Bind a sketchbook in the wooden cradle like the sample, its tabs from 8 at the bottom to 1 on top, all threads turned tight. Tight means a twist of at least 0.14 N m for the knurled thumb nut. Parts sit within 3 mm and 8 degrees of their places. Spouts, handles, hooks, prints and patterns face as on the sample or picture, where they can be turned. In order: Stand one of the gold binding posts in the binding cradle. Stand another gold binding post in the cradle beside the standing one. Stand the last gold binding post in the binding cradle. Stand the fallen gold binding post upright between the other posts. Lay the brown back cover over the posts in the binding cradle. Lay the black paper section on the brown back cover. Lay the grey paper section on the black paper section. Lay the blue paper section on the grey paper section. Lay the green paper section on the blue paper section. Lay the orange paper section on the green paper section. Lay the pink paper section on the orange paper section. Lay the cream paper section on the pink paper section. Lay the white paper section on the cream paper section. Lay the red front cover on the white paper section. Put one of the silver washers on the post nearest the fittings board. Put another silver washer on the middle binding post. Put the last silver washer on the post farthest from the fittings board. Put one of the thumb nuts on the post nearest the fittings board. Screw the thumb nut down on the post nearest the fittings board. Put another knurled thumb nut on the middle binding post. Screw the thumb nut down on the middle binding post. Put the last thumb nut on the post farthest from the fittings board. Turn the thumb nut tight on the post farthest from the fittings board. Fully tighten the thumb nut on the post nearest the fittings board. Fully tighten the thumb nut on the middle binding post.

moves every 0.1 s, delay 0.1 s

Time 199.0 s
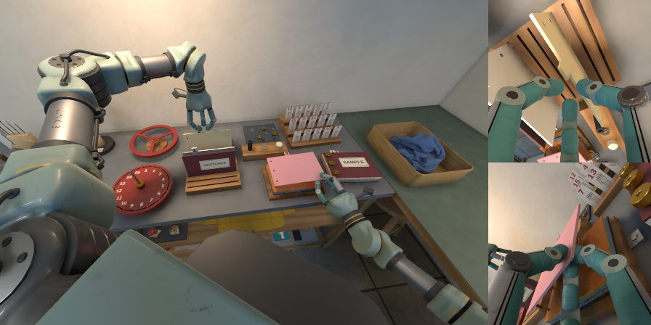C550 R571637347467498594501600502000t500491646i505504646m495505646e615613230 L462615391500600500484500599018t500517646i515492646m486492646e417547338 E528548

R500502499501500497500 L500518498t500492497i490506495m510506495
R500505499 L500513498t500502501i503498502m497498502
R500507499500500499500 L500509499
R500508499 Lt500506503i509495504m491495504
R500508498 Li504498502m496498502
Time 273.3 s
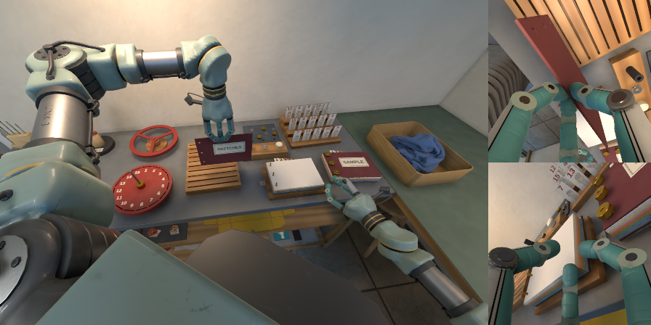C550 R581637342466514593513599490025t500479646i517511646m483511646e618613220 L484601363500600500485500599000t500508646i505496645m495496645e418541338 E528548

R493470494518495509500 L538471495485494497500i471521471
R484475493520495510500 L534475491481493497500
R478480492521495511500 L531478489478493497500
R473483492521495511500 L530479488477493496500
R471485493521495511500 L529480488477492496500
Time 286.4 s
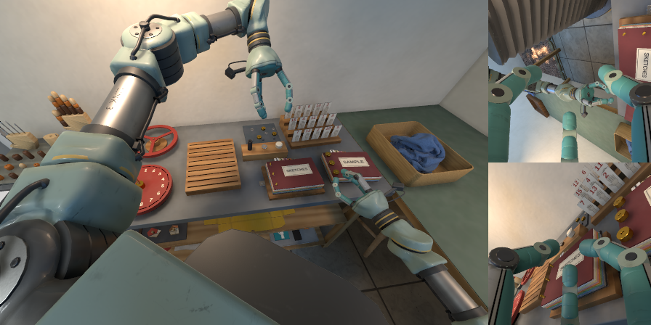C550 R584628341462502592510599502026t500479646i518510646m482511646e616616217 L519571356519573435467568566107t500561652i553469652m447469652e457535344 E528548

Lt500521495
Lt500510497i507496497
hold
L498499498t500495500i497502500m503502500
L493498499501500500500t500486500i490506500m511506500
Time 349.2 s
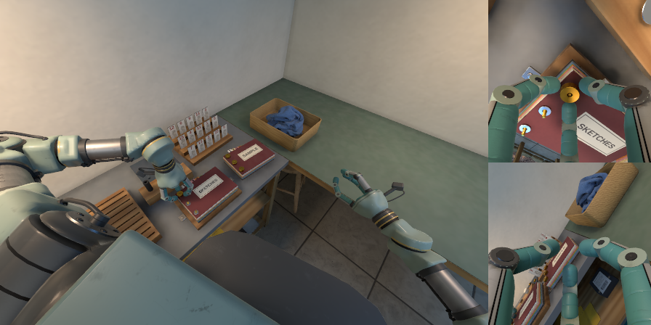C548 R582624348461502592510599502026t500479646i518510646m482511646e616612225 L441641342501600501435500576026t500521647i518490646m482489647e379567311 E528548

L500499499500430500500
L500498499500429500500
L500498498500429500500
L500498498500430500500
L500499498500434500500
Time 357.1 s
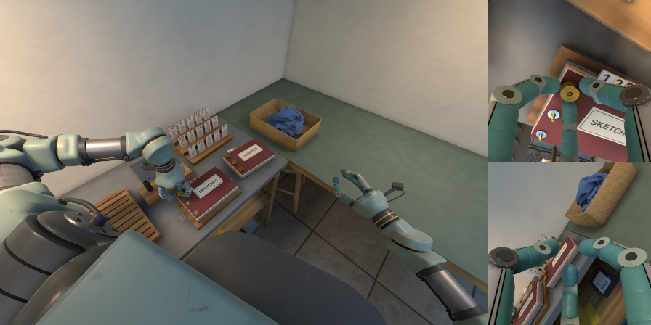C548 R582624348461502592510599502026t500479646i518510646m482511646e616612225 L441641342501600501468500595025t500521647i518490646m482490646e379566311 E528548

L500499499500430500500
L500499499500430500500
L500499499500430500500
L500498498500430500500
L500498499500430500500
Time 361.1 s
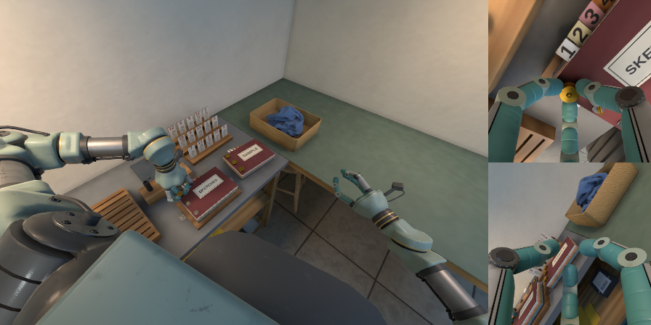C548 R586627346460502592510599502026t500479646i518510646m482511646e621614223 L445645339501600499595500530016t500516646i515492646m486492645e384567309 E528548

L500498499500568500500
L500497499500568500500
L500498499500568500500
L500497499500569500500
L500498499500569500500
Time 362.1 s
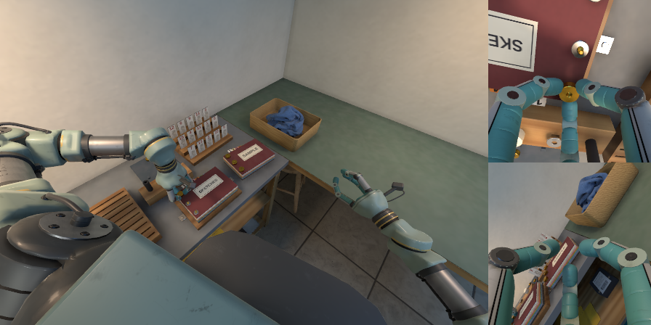C548 R586627346460502592510599502026t500479646i518510646m482511646e621614223 L445645339499600500478499402016t500516646i515492646m487492645e385565311 E528548

L500497498500525500500m515506492
hold
hold
hold
hold
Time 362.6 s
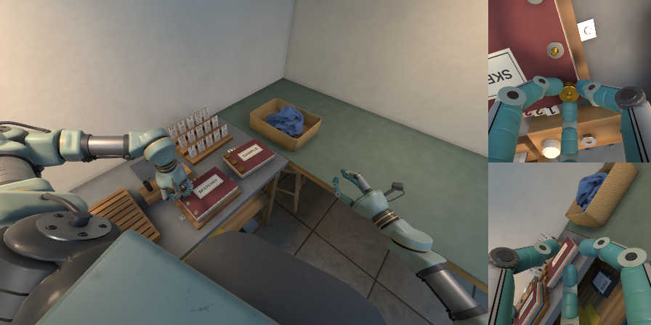C548 R586627346460502592510599502026t500479646i518510646m482511646e621614223 L445645339499600500449499414016t500516646i515492646m487492645e385565311 E528548

L500497499500491500500t500493497i492507496m508503497
L500497499500480500500t500501500i499500500m500501500
L500498499500462500500t500502500i501499500m499499500
L500498499500447500500t500503500i502498500m498499500
L500499498500437500500
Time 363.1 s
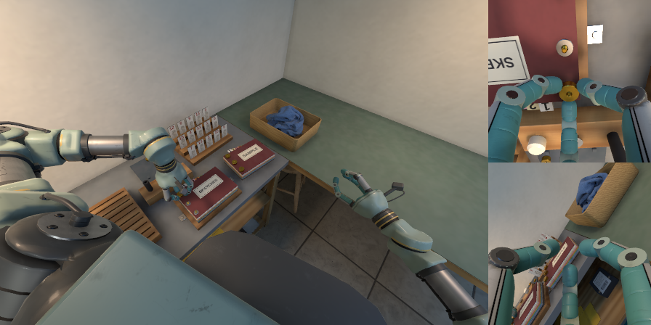C548 R582624348461502592510599502026t500479646i518510646m482511646e616612225 L441642342499600499483499402021t500518646i517491647m485491646e380562314 E528548

L500499499500432500500
L500499498500431500500m499500500
L501498499500430500500m499500500
L500498498500431501500t500501500m498500500
L500498499500431501500m498499500
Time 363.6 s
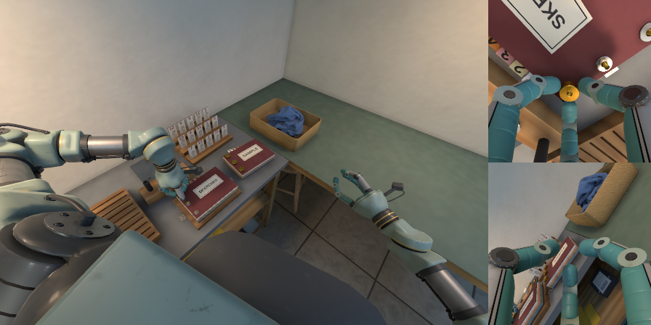C548 R582624348461502592510599502026t500479646i518510646m482511646e616612225 L441642342500600499573499432023t500520646i518490647m484490646e380563313 E528548

L500499499500431500500
L500499499501430500500
L500499499500430500500
L500498499500430500500
L500498499500430500500
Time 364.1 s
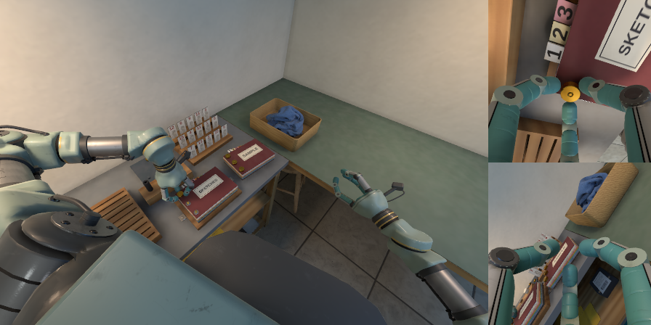C548 R582624348461502592510599502026t500479646i518510646m482511646e616612225 L441642342501600499599499516025t500521647i518490647m482490646e380564313 E528548

L500499498500430500500
L500499498500431501500
L501499499500431500500
L501498499500431500500
L500498498500430500500
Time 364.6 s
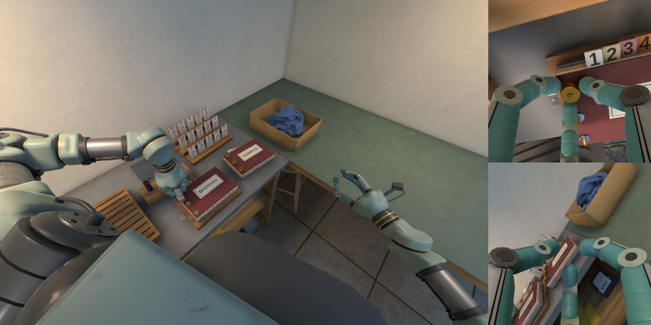C548 R582624348461502592510599502026t500479646i518510646m482511646e616612225 L441642342501600500529500596025t500521647i518490647m482490646e379565312 E528548

L500498498500430500500
L500499499500430500500
L500499499500431500500
L500499499500431501500
L500498499500430501500
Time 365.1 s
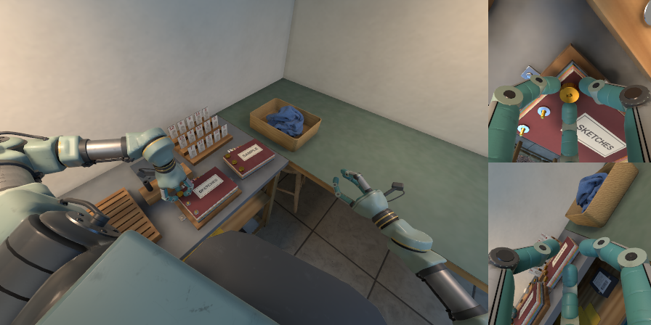C548 R582624348461502592510599502026t500479646i518510646m482511646e616612225 L441642342501600501442500581025t500521647i518490647m482490646e379566311 E528548

L500499498500430500500
L500499498500430500500
L500499498500431500500
L500498499500431500500
L500498499500434500500e502511498
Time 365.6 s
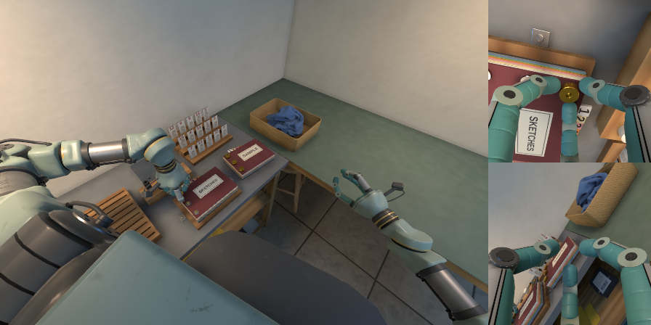C548 R582624348461502592510599502026t500479646i518510646m482511646e616612225 L441642342499600501401500483025t500521647i518490647m482490646e380571310 E528548

L500499499500453500500
L500499499500475500500
hold
hold
hold
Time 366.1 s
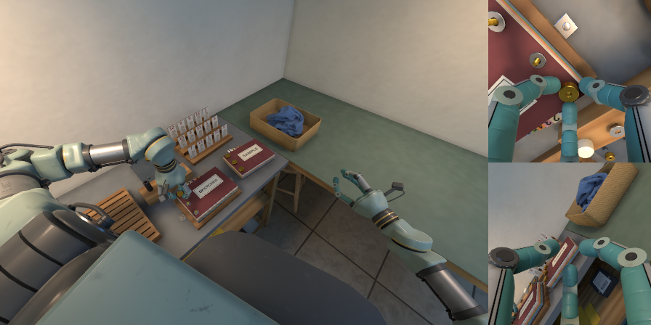C548 R582624348461502592510599502026t500479646i518510646m482511646e616612225 L441642342500600500417500445025t500521647i518490647m482490646e380573309 E528548

hold
L500498499500503500500t500495500i495502500m503502501
L500498499500507500500
L500498499501515500500t500495500i495503500m504502500
L500498499501526500500t500499500i500500499m505503500
L500499499501541500500t500497499i495503498m504502498
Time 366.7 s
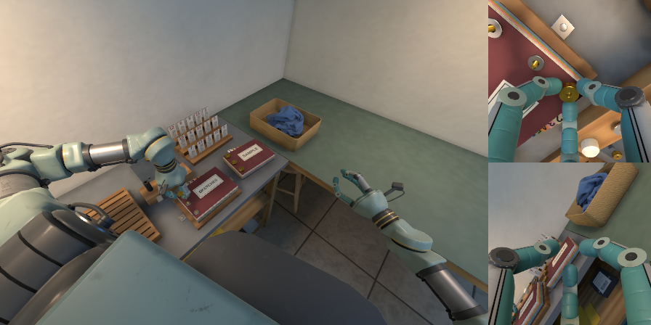C548 R582624348461502592510599502026t500479646i518510646m482511646e616612225 L441642342500600500411500454019t500517647i515491648m484491647e380573310 E528548

L500499499500555500500t500492496i489507494m511505495
L500499498500563500500t500489495i485510492m513506493
L500498498500567500500i487511492m513505493
L500498499500568500500m514504493
L500498499500569500500i489512492
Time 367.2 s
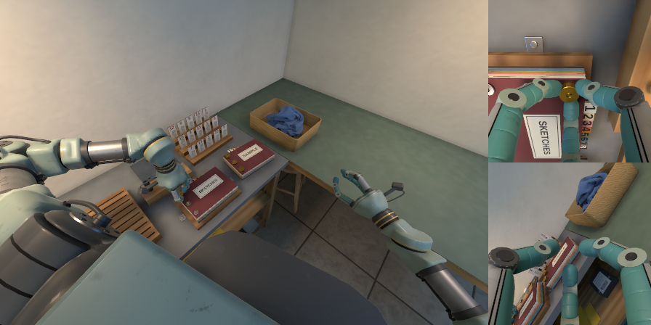C548 R586627346460502592510599502026t500479646i518510646m482511646e621614223 L446644339500600501406500533017t500516646i513489647m485494647e384571307 E528548

L500498499500569500500i489512493m514503493
L499498498501569500500
L499498498501569500500
L499498498500569500500i490513493
L500498499500568500500t500489494i489514491m516504492
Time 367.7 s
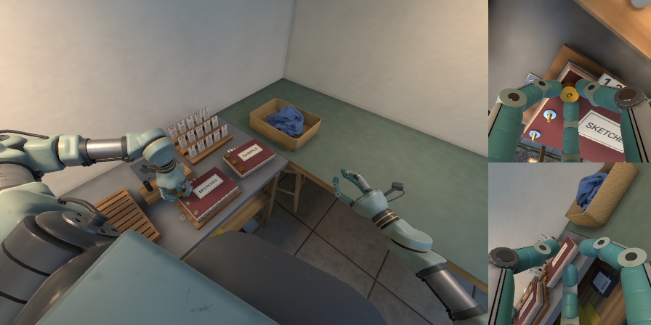C548 R586627346460502592510599502026t500479646i518510646m482511646e621614223 L446644339501600501477499597017t500516646i513490647m485493646e384568308 E528548

L500498499500568500500t500487493i487515490m518504491
L499498499500569500500t500486493i485516489m520505490
L499498499500569500500
L499498499500569500500i486517489
L499498499500569500500m520504490
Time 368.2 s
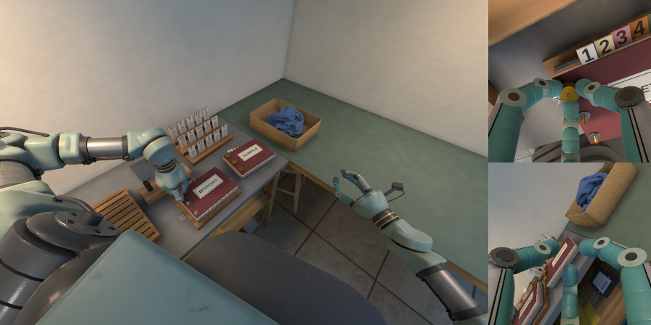C548 R586627346460502592510599502026t500479646i518510646m482511646e621614223 L446645339501600499570500572016t500516646i513490646m485494646e384567309 E528548

L499498499501569500500
L499498499501569500500
L500497499500568500500
L500498499500569500500
L500498500500569500500
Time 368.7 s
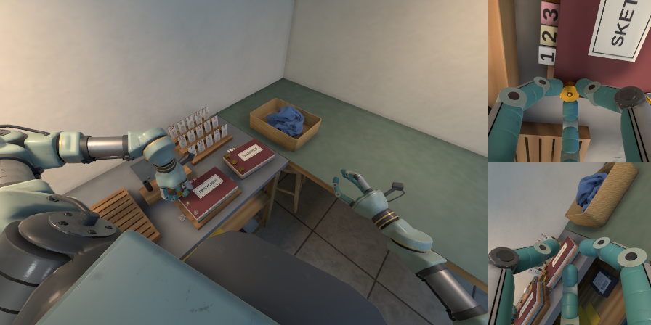C548 R586627346460502592510599502026t500479646i518510646m482511646e621614223 L445644339500600499598500481016t500516646i514491647m486493646e384566310 E528548

L500498499500569500500t500490495i490514493m513501494
L500498499500569500500
L500498499500569500500t500489495
L500498499500569500500
L500498499500569500500
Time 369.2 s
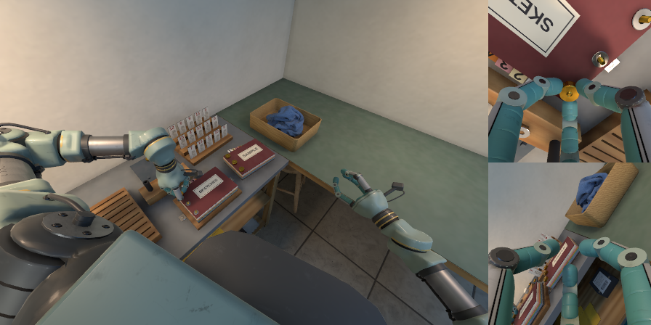C548 R582624348461502592510599502026t500479646i518510646m482511646e616612225 L441642342499600499536500407017t500516646i515492647m487492646e380563314 E528548

L501498499500569500500i488514492m513502494
L500498498500565500500i489514492m512502495
L500498498500547500500t500488494i488515491m513502494
L500498498t500487494i487516490m515503493
Lt500486493i485516489m517504491
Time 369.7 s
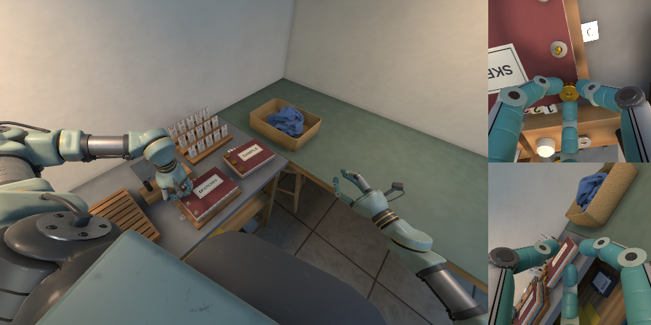C548 R586627346460502592510599502026t500479646i518510646m482511646e621614223 L445645339499600500452500412016t500516646i516493647m486492646e385565311 E528548

Lt500486493i482514488m518505490
hold
Li482513489
hold
hold
L500497499i482512489
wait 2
L500497500500492500500t500493497i490506495m510503496
L500497500500481500500t500501500i500501500m501500500
L500497499500463500500t500502500i501499500m499499500
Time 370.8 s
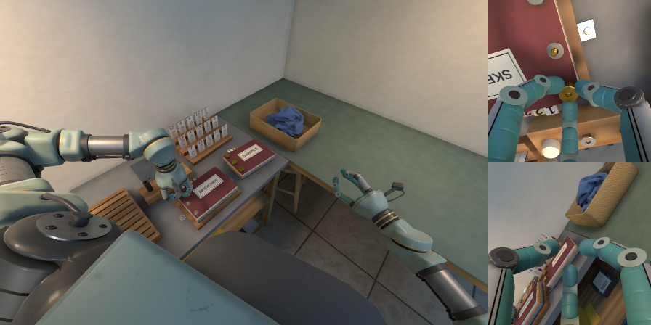C548 R582624348461502592510599502026t500479646i518510646m482511646e616612225 L441642342499600500453499412017t500516646i516494647m486492646e380562314 E528548

L500498499500447500500t500502500i502498500m498499500
L500498499500436500500t500502499i502498499m497499499
L500499499500432500500
L500499499500430500500i501499500m498499500
L501499499500430500500
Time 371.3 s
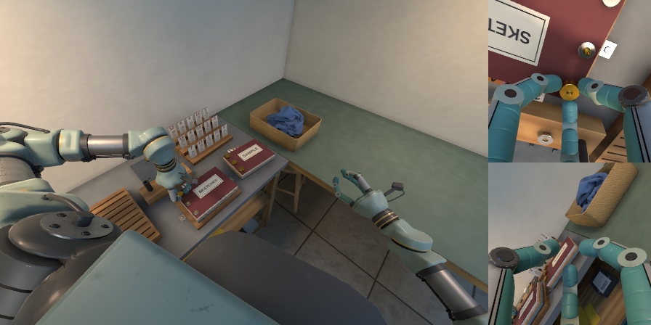C548 R582624348461502592510599502026t500479646i518510646m482511646e616612225 L441641342500600499521499402023t500519646i519492647m484491646e380562314 E528548

L500499498500430500500
L500499499500430500500
L500499498500430501500
L500498499500430501500
L500498499500430500500
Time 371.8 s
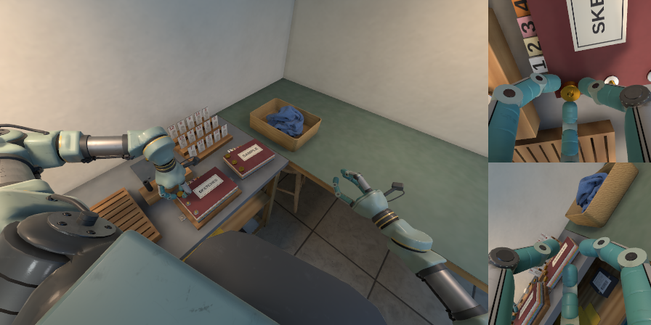C548 R582624348461502592510599502026t500479646i518510646m482511646e616612225 L441642342500600499597499477025t500520646i520491647m483490646e380564313 E528548

L500498499500430500500i500499500
L500499498500430500500t500501500
L500499498500430500500i499499499
L500499498500430500500t500501501i499499500
L500499499500430500500i499499500
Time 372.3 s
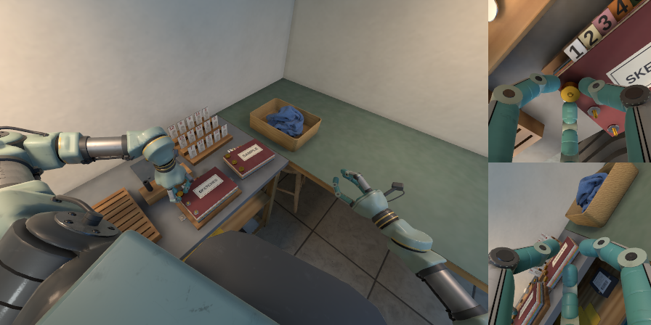C548 R582624348461502592510599502026t500479646i518510646m482511646e616612225 L441642342501600499578500563025t500520646i519491647m483490646e380564312 E528548

L500499499500430501500
L500499499500430501500m499499500
L501498498500430500500
L501498499501430500500
L500499498500430500500
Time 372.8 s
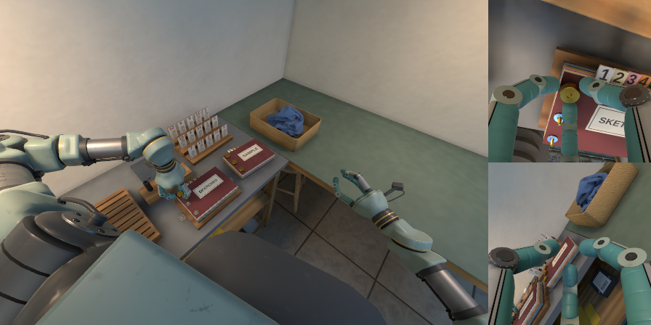C548 R582624348461502592510599502026t500479646i518510646m482511646e616612225 L441642342501600500487500599026t500521647i518490647m482490646e380566312 E528548

L500499498500430500500
L500499499500430500500
L500499499500430500500
L500499499500430500500e503509500
L500499499500434500500
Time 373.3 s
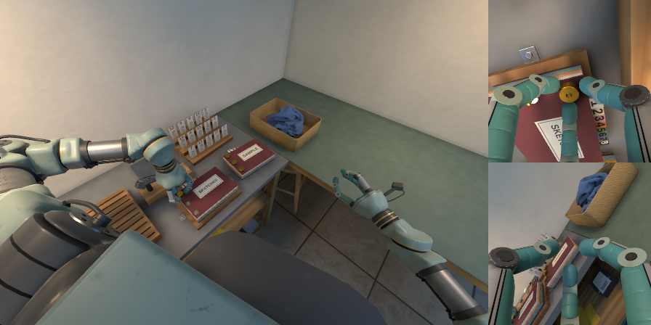C548 R582624348461502592510599502026t500479646i518510646m482511646e616612225 L441642342500600501409500540026t500521647i518490647m482489646e380569311 E528548

L500498499500453500500
L500498499500474500500
hold
hold
hold
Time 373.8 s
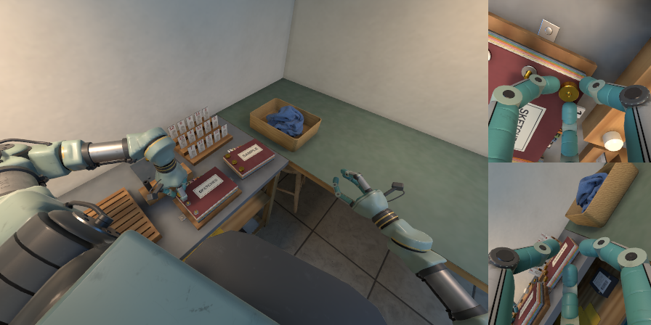C548 R582624348461502592510599502026t500479646i518510646m482511646e616612225 L441642342500600500402500479026t500521647i518490647m482489646e380571310 E528548

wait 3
L500499498
hold
hold
L500499499500503500500t500495500i495503500m504502500
L500499499500507500500
L500499499500516500500t500495500i495503500m504502500
L500499498501526500500t500499499i499500499m504502500
